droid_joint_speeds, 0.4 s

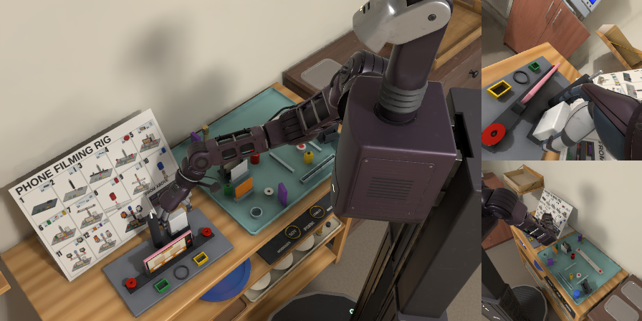R joints 20 25 -33 77 49 -48 -31, 499 -125 88, 3 -1 -100, 71 71 1, 69, tips 12 -2 104, 20 80 105, 5 79 106, -8 34 50, -18 34 46. Torso joints 832. Base. Camera 218 584 1184, 9 -65 -76, -99 -13 -1

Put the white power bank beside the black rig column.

[0.00, 0.06, 0.02, 0.23, -0.06, -0.16, 0.16, 0.12, 0.000, 0.000, 0.000, 0.000, 0.000, 0.000, 0.000, 0.002, -0.002, 0.000, -0.001, 0.003, 0.000, -0.003, 0.002, 0.000, 0.000, 0.000, 0.000]
